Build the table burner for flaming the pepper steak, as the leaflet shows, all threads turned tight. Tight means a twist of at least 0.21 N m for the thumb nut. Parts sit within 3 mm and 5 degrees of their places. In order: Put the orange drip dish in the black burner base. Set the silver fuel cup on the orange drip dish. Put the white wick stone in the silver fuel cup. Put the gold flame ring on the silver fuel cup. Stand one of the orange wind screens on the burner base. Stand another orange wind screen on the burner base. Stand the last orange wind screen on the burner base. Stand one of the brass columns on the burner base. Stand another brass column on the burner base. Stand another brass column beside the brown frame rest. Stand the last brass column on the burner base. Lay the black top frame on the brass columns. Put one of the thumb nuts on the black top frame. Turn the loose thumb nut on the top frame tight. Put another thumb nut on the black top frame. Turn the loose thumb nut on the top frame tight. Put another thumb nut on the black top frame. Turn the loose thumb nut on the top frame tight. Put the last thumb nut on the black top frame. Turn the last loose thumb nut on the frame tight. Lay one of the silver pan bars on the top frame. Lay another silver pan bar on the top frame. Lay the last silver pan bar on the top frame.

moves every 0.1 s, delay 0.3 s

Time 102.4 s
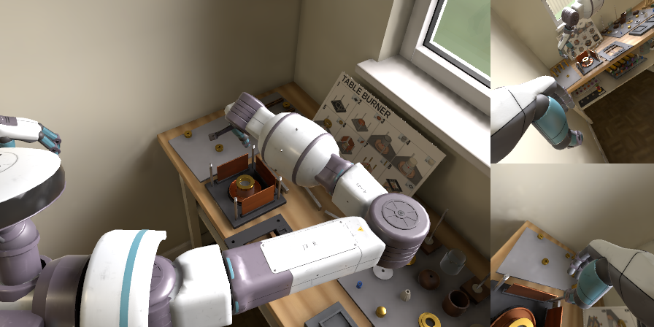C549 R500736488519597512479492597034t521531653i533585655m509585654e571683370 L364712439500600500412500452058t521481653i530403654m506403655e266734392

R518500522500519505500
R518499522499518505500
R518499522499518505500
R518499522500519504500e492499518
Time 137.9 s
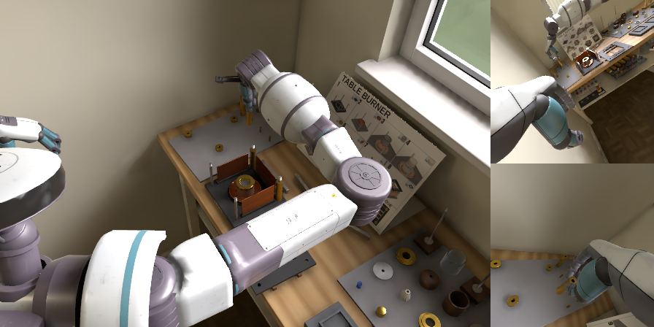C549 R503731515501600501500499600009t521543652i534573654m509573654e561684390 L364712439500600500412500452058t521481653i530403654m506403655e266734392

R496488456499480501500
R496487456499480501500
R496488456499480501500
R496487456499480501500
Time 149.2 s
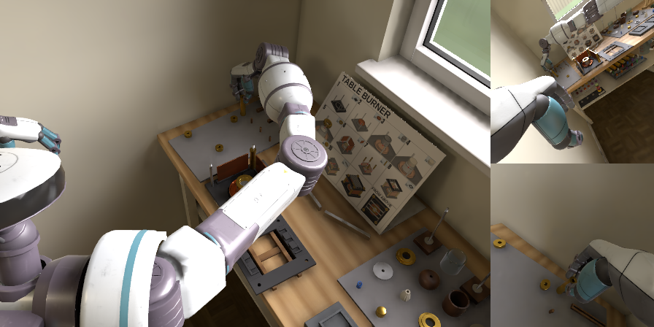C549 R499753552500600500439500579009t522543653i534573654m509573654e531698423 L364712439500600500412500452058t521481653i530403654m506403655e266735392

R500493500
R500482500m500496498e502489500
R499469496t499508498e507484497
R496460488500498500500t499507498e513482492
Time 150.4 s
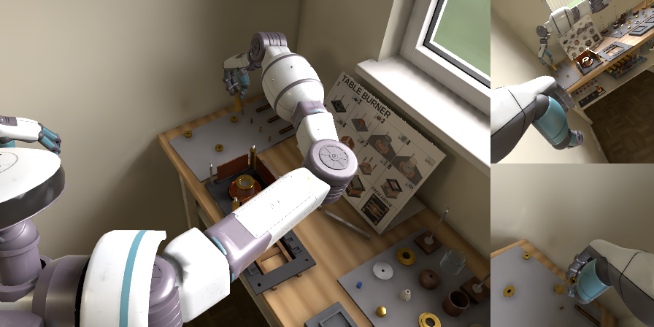C549 R493731530501600501431500573010t522543653i534573654m508573654e550689406 L364712438500600500412500452058t521481653i530403654m506403655e266735392

R486481447499493501500t500512496i499494498
R486481447498493501500t500511496m500494497e519491471
R486481447498493501500t499510497i499495498e516490474
R485481447499492500500m500494498e515491474
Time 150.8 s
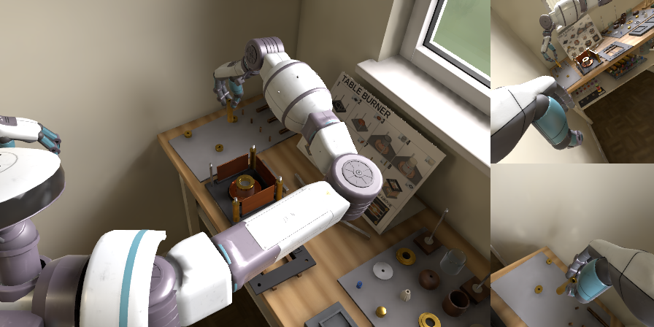C549 R487724509501600501424500565009t522543653i534572654m508573654e559687394 L364712439500600500412500452058t521481653i530403654m506403655e266735392

R485482447499492500500t500511497e514493474
R486481447499493500500t500512496e514493473
R486484449499493501500e511493476
R487492452499493501500e511495475
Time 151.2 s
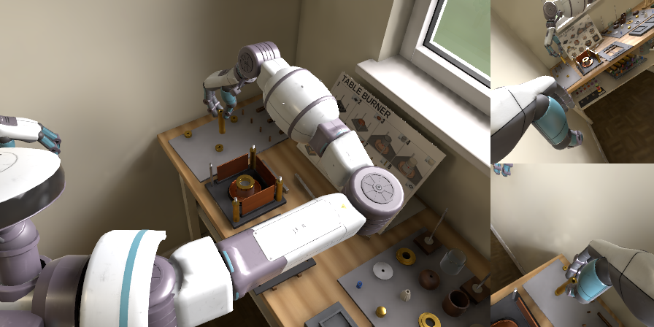C549 R481716488501600501418500557009t521543653i534572654m509573654e565683382 L364712439500600500412500452058t521481653i530403654m506403655e266735392

R490503464498495501500
R495515482
R498518496
hold
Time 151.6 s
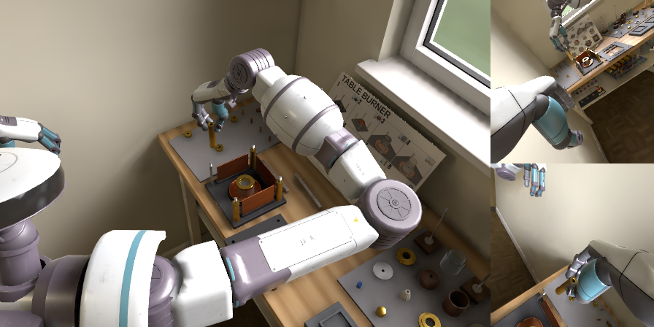C549 R475711468500600501413500550009t522543652i534572654m509573655e570681373 L364712438500600500412500452058t521481653i530403654m506403655e266734392

hold
hold
hold
hold
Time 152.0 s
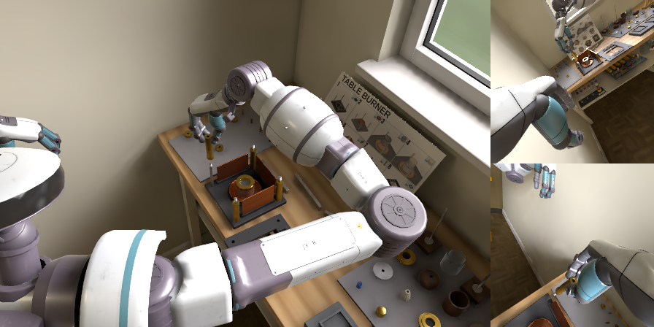C549 R475717466500600500413500549009t521543652i534572654m509574655e570682372 L364712439500600500412500452058t521481653i530403654m506403655e266734392

hold
hold
Rt500511497i498494498m500493496
R500504500501499500500
R500512500503500501500
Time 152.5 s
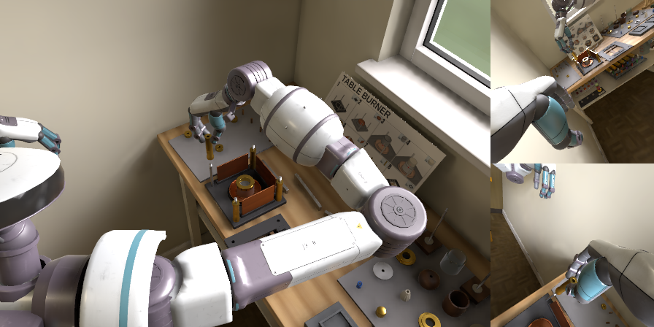C549 R475716466500600499413500549009t521543652i534572654m509574655e570682372 L364712439500600500412500452058t521481653i530403654m506403655e266734392

R501518500503500501500
R501518500503500501500t500513496
R500513500
R500510500
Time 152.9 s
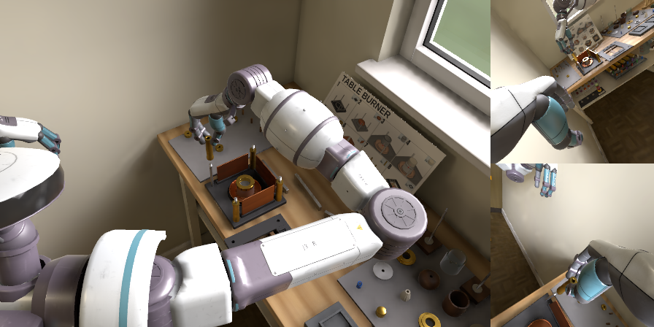C549 R475720466499600502413498549009t522543653i533572654m509573654e571683370 L364712439500600500412500452058t521481653i530403654m506403655e266734392

R500506500
hold
R500504500500500500500
Rt500514496i499493498m500493498
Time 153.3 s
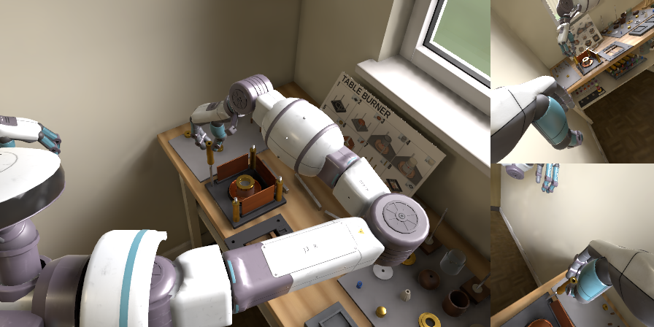C549 R475724466499600504413497549009t522543653i533572654m509573654e571684369 L364712439500600500412500452058t521481653i530403654m506403655e266734392

hold
R501503500
R500500500m499492497
R500498500t499512496i499494498m499493497
R500498500
Rt499511496i499495498m500494497
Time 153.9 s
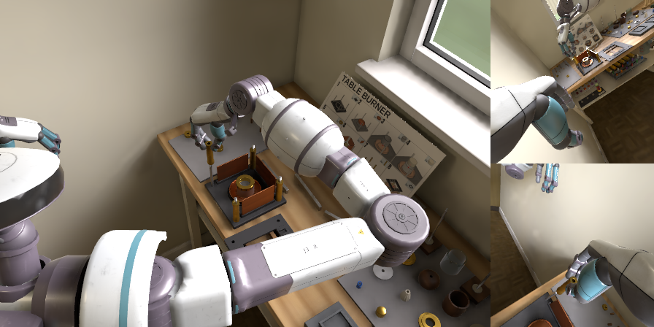C549 R475724466498600504413497549009t522543653i534572654m509573654e571684368 L364712438500600500412500452058t521481653i530403654m506403655e266734392

Rt499510497
hold
Rt500512497
Rt500513496
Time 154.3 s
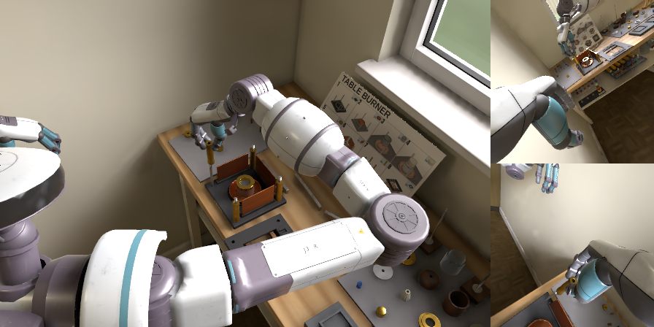C549 R475724466498600504413497549009t521543652i534572654m509573654e571684369 L364712439500600500412500452058t521481653i530403654m506403655e266734392

hold
R500500501499500500500t500512496
R499501501497500499500
R499503501496500499500
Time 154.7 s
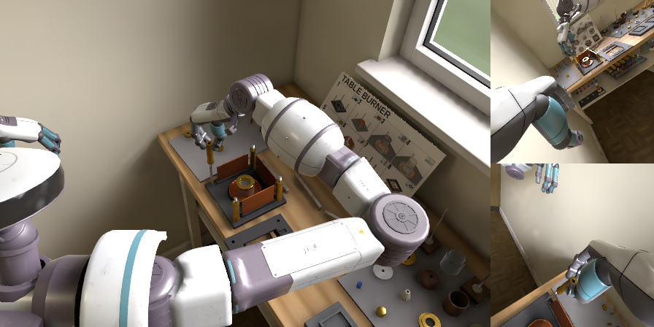C549 R475723466499600504413497549009t521543653i534572654m509573654e571684369 L364712439500600500412500452058t521481653i530403654m506403655e266734392

R499504501497500499500
R500504501
hold
Rt500513496i498494498m500493497
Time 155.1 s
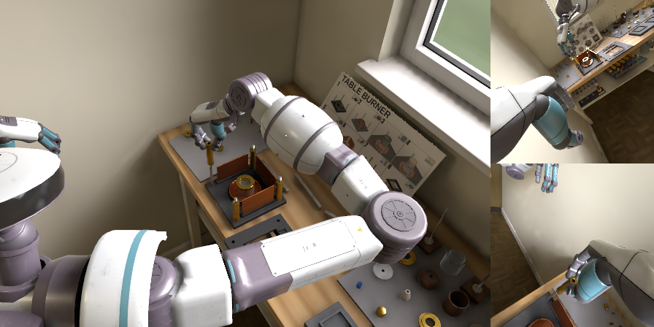C549 R475724466499600500413499549009t521543652i534572654m509573654e570685371 L364712439500600500412500452058t521481653i530403654m506403655e266734392

Ri498493498m500492497
Rt500514496
R500503500
R500500499
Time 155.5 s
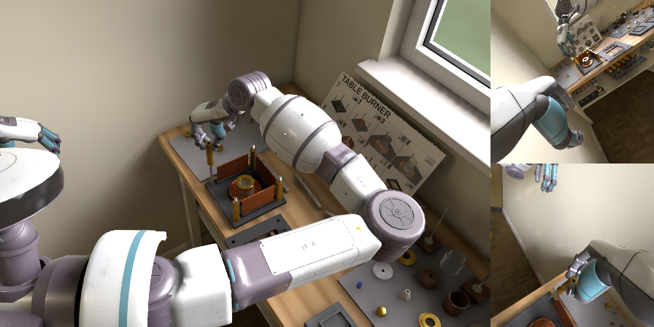C549 R474724466500600500413500549009t521543652i534572654m509573654e570685371 L364712438500600500412500452058t521481653i530403654m506403655e266734392

R500498499
R500498500t500513496i499494498m499493497
R500498500t500512496
Rt500511496i499495498
Rt500511497m500494498
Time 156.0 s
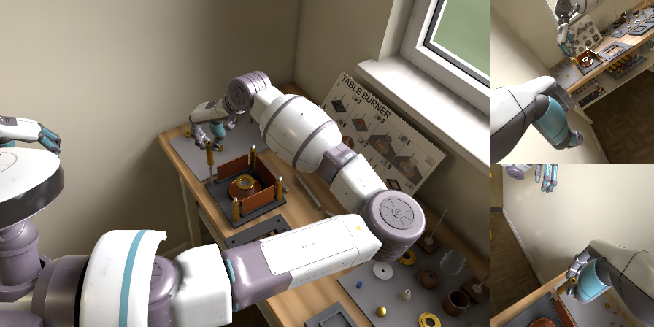C549 R474724466500600499413500549009t521543653i534572654m509573654e570685371 L364712439500600500412500452058t521481653i530403654m506403655e266734392

Rt500510497
Rt500512496i499494498m500493497
hold
hold
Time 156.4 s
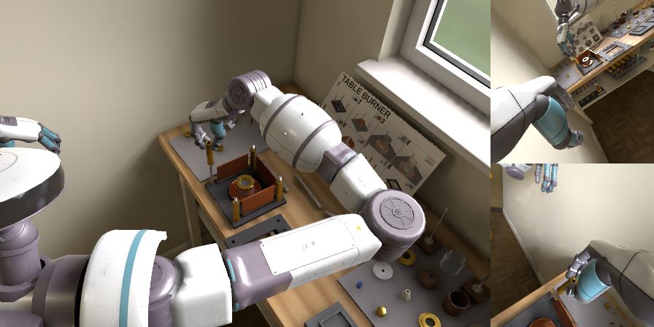C549 R474723466500600500413500549009t521543653i534572654m509573654e570685371 L364712439500600500412500452058t521481653i530403654m506403655e266734392

R501502500501500500500
R501503500
R501504500
R500504500
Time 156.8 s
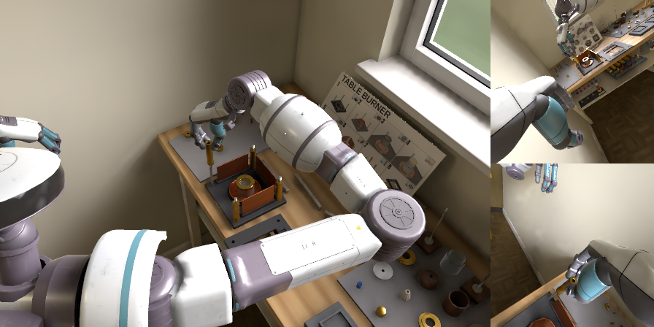C549 R474723466500600500413500549009t521543652i534572654m509573654e570685371 L364712439500600500412500452058t521481653i530403654m506403655e266734392

R500503500500500499500
R500503500t500513496i498494498
Rt500514496m500493497
Ri498493498
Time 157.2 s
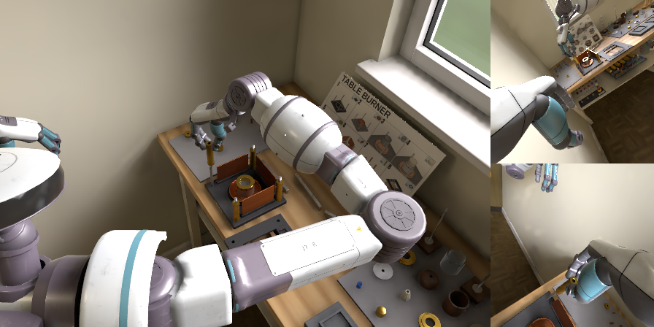C549 R475724466500600501413499549009t521543652i534572654m509573654e570685371 L364712438500600500412500452058t521481653i530403654m506403655e266734392

hold
R500500500
R500498500
R500497500
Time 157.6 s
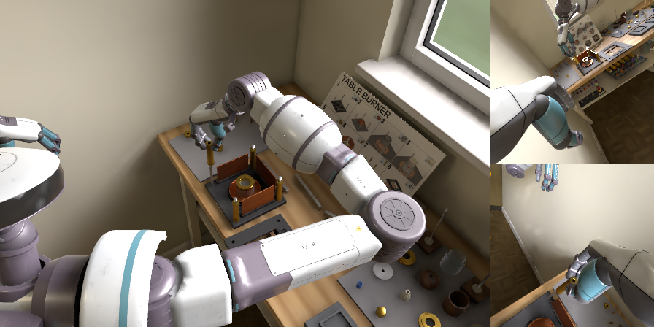C549 R475724466500600501413500549009t521543652i534572654m509573654e570685371 L364712438500600500412500452058t521481653i530403654m506403655e266734392

R500498500t500513496i499494498
Rt500512497m499494498
Ri499495498
Rt500511497
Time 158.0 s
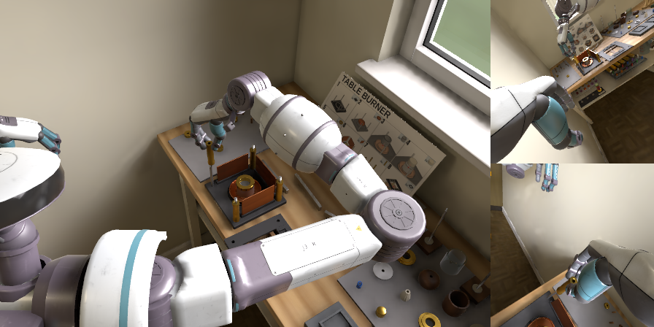C549 R475723466501600501413500549009t521543653i534572654m509573654e570685371 L364712439500600500412500452058t521481653i530403654m506403655e266734392

Rt500510497
Rt500509497i499495499m500495498
R500501499t500508497i499496499
R500503499
